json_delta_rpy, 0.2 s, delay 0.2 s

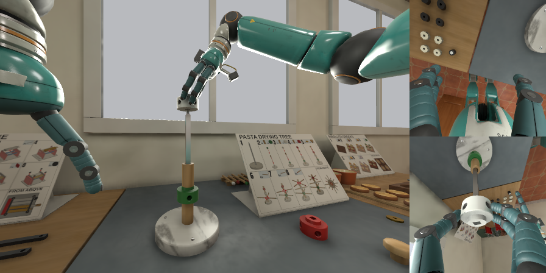R 526 -200 352, 21 45 -87, -89 46 2, 50, tips 0 -36 145, 12 30 146, -12 31 146. L 418 64 192, 0 0 -100, 0 -100 0, 126, tips 0 75 145, 12 -74 147, -12 -74 147. Base. Head -31 0. Camera 186 -46 253, 86 -51 0, -51 -86 0

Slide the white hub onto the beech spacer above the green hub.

{"right": {"position": {"x": 0.1, "y": 0.0, "z": -5.4}, "grip": 0.28}}
